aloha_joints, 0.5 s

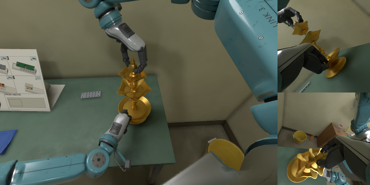R joints 121 18 -117 72 129 -115 -161, 469 -190 295, 1 -1 -100, -88 -48 0, 26, tips 16 24 124, 21 66 125, 4 65 126. L joints 67 12 -115 100 140 54 -71, 419 -133 62, 46 -49 -74, -51 54 -67, 0, tips 15 -36 123, 21 -49 125, 2 -51 124. Torso joints 299. Base. Head -28 49. Camera 140 -36 572, 58 -31 -75, -46 -89 0
[1.163, 0.218, -2.004, 1.750, 2.436, 0.946, -1.245, 0.00, 0.015, -0.036, 0.123, 0.021, -0.049, 0.125, 0.002, -0.051, 0.124, 2.118, 0.307, -2.045, 1.253, 2.250, -2.013, -2.809, 0.27, 0.016, 0.024, 0.124, 0.021, 0.066, 0.125, 0.004, 0.065, 0.126, 0.299, 0.000, 0.000, 0.000, -0.483, 0.851]

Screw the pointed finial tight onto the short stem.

[1.166, 0.220, -2.005, 1.755, 2.447, 0.949, -1.250, 0.00, 0.017, -0.060, 0.112, 0.019, -0.029, 0.115, 0.005, -0.040, 0.117, 2.124, 0.297, -2.041, 1.276, 2.208, -2.025, -2.888, 0.07, 0.018, 0.052, 0.115, 0.020, 0.048, 0.119, 0.005, 0.054, 0.121, 0.299, 0.000, 0.000, 0.000, -0.483, 0.851]
